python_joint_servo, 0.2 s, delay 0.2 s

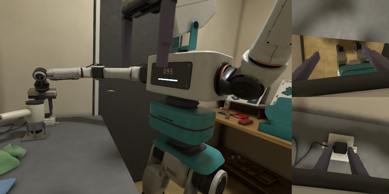R joints 88 57 -96 45 -106 84 -87, 500 -661 71, -8 -33 -94, -97 23 0, 45. L joints 145 27 -106 95 139 -97 64, 358 102 381, 0 0 -100, 0 -100 0, 128. Torso joints 371. Base. Camera 562 375 351, -63 -76 -16, -77 63 7
right.servo_j([1.527, 1.001, -1.667, 0.786, -1.843, 1.471, -1.517])
right.gripper.move(0.045)
left.servo_j([2.534, 0.464, -1.858, 1.659, 2.425, -1.696, 1.121])
left.gripper.move(0.128)
torso.move(0.371)
base.move(0.000, 0.000, 0.000)

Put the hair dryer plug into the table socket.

right.servo_j([1.553, 1.009, -1.666, 0.800, -1.849, 1.499, -1.522])
right.gripper.move(0.060)
left.servo_j([2.535, 0.465, -1.858, 1.661, 2.425, -1.696, 1.122])
